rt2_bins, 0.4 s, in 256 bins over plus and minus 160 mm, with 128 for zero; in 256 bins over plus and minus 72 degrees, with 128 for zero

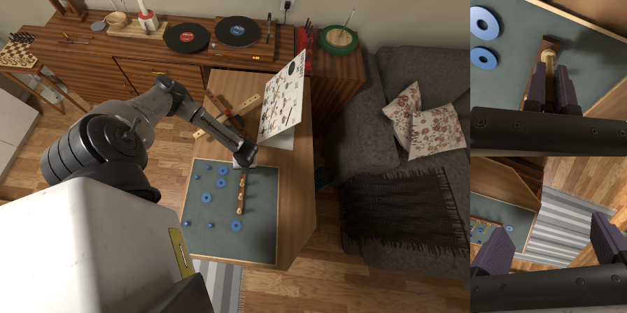R 545 -252 513, 0 0 -100, 0 -100 0, 94. L 333 291 98, 0 0 -100, 93 -36 0, 11. Base. Head 66 68. Camera 183 52 907, 16 35 -92, 91 -41 0

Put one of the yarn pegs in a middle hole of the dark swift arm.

0 128 128 128 128 128 128 0 129 153 171 128 128 130 255 128 128 128 128 128
